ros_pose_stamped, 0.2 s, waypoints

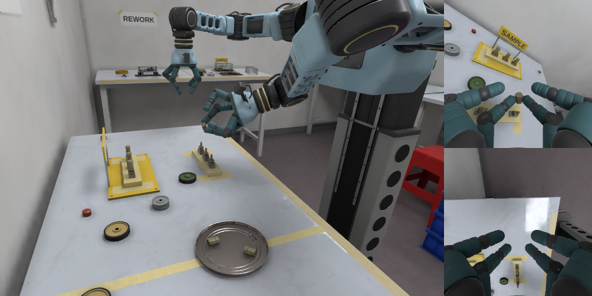R 412 -349 155, 0 0 -100, -100 3 0, 34, tips 19 -25 110, 19 25 110, -19 20 131, -19 -19 131. L 435 -54 131, 83 -37 -41, -5 -79 61, 34, tips 19 25 110, 19 -25 109, -19 -11 131, -19 15 132. Base. Camera 647 564 343, -36 -85 -40, -93 37 4
right_pose: {position: {x: 0.4119, y: -0.3490, z: 0.1547}, orientation: {x: -0.697, y: 0.717, z: 0.000, w: 0.001}}
right_gripper: {position: 0.0336}
right_thumb: {thumb_x: 0.0186, thumb_y: -0.0250, thumb_z: 0.1100}
right_index: {index_x: 0.0186, index_y: 0.0248, index_z: 0.1095}
right_middle: {middle_x: -0.0186, middle_y: 0.0198, middle_z: 0.1308}
right_ring: {ring_x: -0.0186, ring_y: -0.0193, ring_z: 0.1308}
left_pose: {position: {x: 0.4346, y: -0.0536, z: 0.1309}, orientation: {x: 0.830, y: 0.130, z: 0.455, w: 0.295}}
left_gripper: {position: 0.0337}
left_thumb: {thumb_x: 0.0186, thumb_y: 0.0250, thumb_z: 0.1096}
left_index: {index_x: 0.0186, index_y: -0.0249, index_z: 0.1092}
left_middle: {middle_x: -0.0186, middle_y: -0.0110, middle_z: 0.1311}
left_ring: {ring_x: -0.0186, ring_y: 0.0149, ring_z: 0.1320}
base: {forward: 0.0000, left: 0.0000, turn_left: 0.000}

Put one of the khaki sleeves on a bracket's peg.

right_pose: {position: {x: 0.4117, y: -0.3494, z: 0.1546}, orientation: {x: -0.697, y: 0.717, z: 0.000, w: 0.001}}
right_gripper: {position: 0.0335}
right_thumb: {thumb_x: 0.0186, thumb_y: -0.0251, thumb_z: 0.1100}
right_index: {index_x: 0.0186, index_y: 0.0250, index_z: 0.1096}
right_middle: {middle_x: -0.0186, middle_y: 0.0200, middle_z: 0.1308}
right_ring: {ring_x: -0.0186, ring_y: -0.0197, ring_z: 0.1309}
left_pose: {position: {x: 0.4189, y: -0.0942, z: 0.1244}, orientation: {x: 0.821, y: 0.069, z: 0.550, w: 0.137}}
left_gripper: {position: 0.0339}
left_thumb: {thumb_x: 0.0186, thumb_y: 0.0251, thumb_z: 0.1096}
left_index: {index_x: 0.0186, index_y: -0.0251, index_z: 0.1093}
left_middle: {middle_x: -0.0186, middle_y: -0.0068, middle_z: 0.1295}
left_ring: {ring_x: -0.0186, ring_y: 0.0113, ring_z: 0.1308}
base: {forward: -0.0001, left: -0.0001, turn_left: 0.000}
